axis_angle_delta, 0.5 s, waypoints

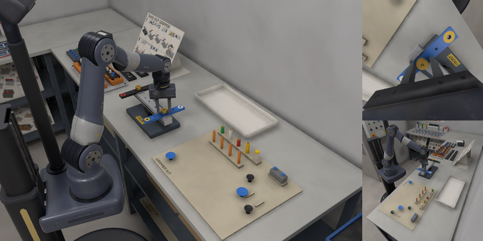R 421 248 129, 0 1 -100, -97 25 0, 38. Camera 144 -961 972, 23 77 -59, 95 -30 -3

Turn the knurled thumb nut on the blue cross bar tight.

position: 0.0 0.0 0.1; rotation: 0.00 -0.01 1.00 59.4
